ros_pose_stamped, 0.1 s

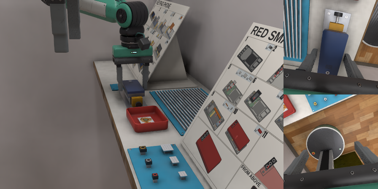R 368 -146 256, 0 0 -100, 0 -100 0, 110. L 473 243 46, 0 1 -100, -98 -19 0, 63. Camera 482 -724 356, 2 94 -33, 100 -2 0
right_pose: {position: {x: 0.3683, y: -0.1458, z: 0.2563}, orientation: {x: 1.000, y: 0.000, z: -0.001, w: 0.001}}
right_gripper: {position: 0.1100}
left_pose: {position: {x: 0.4729, y: 0.2429, z: 0.0462}, orientation: {x: -0.772, y: 0.636, z: 0.001, w: 0.003}}
left_gripper: {position: 0.0630}

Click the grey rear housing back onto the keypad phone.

right_pose: {position: {x: 0.3680, y: -0.1458, z: 0.2562}, orientation: {x: 1.000, y: 0.000, z: -0.001, w: 0.001}}
left_pose: {position: {x: 0.4674, y: 0.2418, z: 0.0769}, orientation: {x: -0.771, y: 0.636, z: 0.002, w: 0.003}}
left_gripper: {position: 0.0757}
